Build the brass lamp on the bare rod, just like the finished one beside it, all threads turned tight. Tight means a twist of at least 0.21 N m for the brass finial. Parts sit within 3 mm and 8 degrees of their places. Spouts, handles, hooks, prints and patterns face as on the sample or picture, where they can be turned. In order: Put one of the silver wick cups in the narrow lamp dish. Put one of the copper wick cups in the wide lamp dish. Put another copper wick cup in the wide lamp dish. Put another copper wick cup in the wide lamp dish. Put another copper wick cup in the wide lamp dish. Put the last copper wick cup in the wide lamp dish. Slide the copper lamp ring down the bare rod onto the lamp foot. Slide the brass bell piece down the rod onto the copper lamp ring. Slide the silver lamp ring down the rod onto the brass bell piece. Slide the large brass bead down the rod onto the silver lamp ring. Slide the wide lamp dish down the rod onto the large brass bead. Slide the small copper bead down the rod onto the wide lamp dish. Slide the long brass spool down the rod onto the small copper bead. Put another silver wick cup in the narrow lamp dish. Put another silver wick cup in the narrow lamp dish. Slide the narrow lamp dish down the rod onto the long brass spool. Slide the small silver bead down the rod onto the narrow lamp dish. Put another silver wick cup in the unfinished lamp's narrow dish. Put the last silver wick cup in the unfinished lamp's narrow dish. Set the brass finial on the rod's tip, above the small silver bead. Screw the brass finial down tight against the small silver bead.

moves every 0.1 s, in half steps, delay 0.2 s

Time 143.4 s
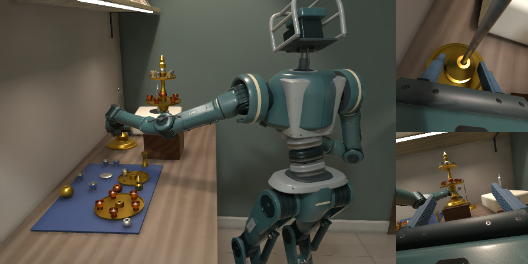C519 R554598615409463517518500598110e674645593 L407638636495567574600499507065e471601552

L503458456500500500492e495498448
L502462436e496494429
L503474424e499490418
L503488424501498498500
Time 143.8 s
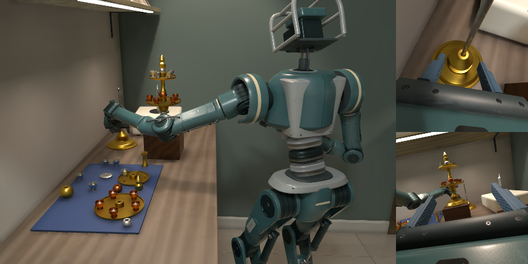C519 R554598615409463517518500598110e674644593 L407631628495567574600500507060e470601544

L505500429
L504508431500498500500
L504510431
L504510426500498500500e522514446
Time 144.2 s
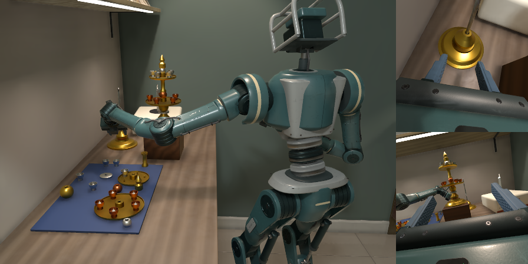C519 R554598615409463517518500598110e674645593 L408629610494567574600500509057e471598524

L504510422500496500500
L505514409500496500500
L504514400500496500500
L503512396500496500500
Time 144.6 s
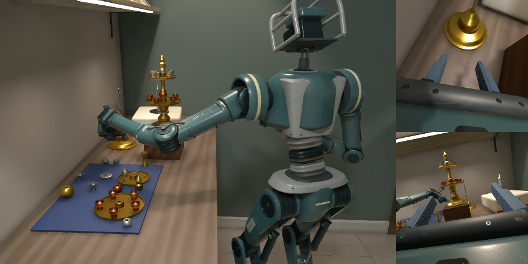C519 R554598615409463517518500598110e674644593 L409631595492567574599500511057e475600515

L504512394498496499500
L505514392498494499500
L503516391
L505516392501496498500
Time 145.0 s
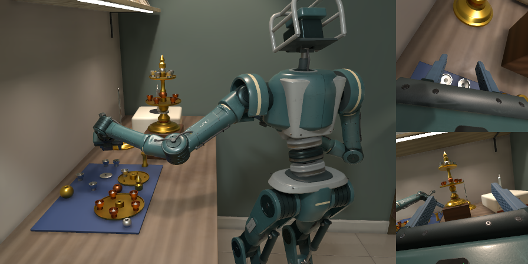C519 R554598615409463517518500598110e674644593 L410634569489567573599500515057e485607502

L504514394501496498500
L503516406500496500500
L503520424500496500500
L503524456
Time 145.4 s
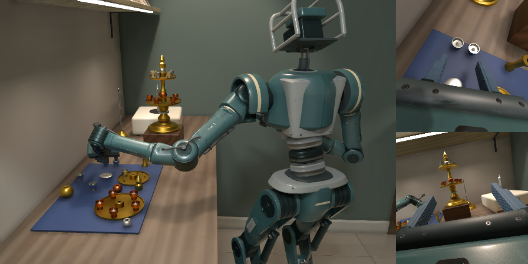C519 R554598615409463517518500598110e674644593 L410636547487567573598500518057e491609495

L501524481
hold
L500506500
hold
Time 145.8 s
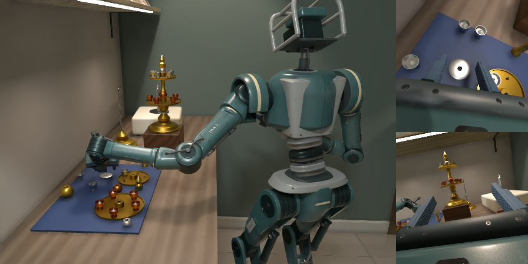C519 R554598615409463517518500598110e674644593 L411641541486567573598500519057e493610494

hold
L499506502
L499512502
L500520500
L502524501
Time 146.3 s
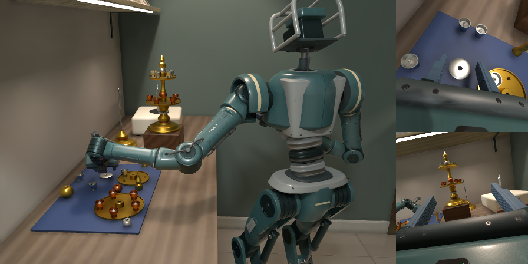C519 R554598615409463517518500598110e674644593 L411641541486567573598500519057e493610494

L502522501
L500516500
hold
L500502500
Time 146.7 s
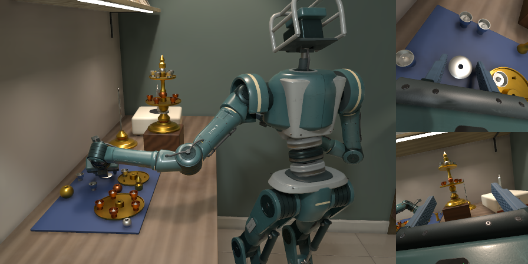C519 R554598615409463517518500598110e674644593 L411646541486567573598500519057e493611495

L500500500500500500480
hold
hold
hold
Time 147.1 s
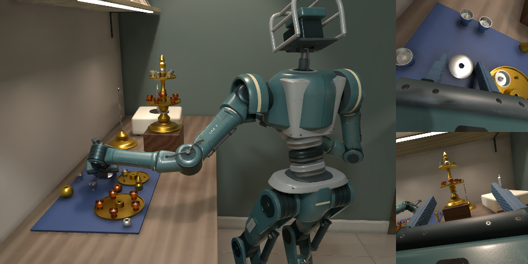C519 R554598615409463517518500598110e674644593 L411647541486567573598500519057e493612495

hold
hold
L500490500
L498476504
L495458517500502500500e490492504
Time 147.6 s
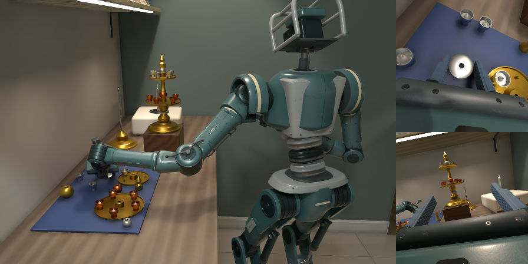C519 R554598615409463517518500598110e674644593 L411647541486567573598500519047e493611495

L490444535500504500500
L482440560500506500500
L480446582500508500500
L481460596500510500500
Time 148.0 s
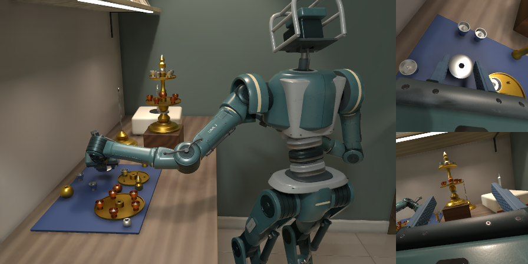C519 R554598615409463517518500598110e674645593 L410639545487567573598500518047e491610496

L485472602500510500500
L488486605502510501500
L490496604502510501500
L494502595500508500500
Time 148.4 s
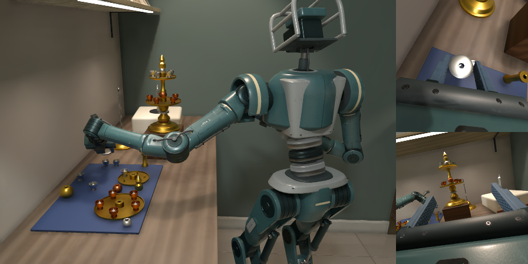C519 R554598615409463517519500598110e674645593 L406630567493567574600499510047e479602506

L496502585500508500500
L498502579502508501500
L498500575502506501500
L499496571500506500500
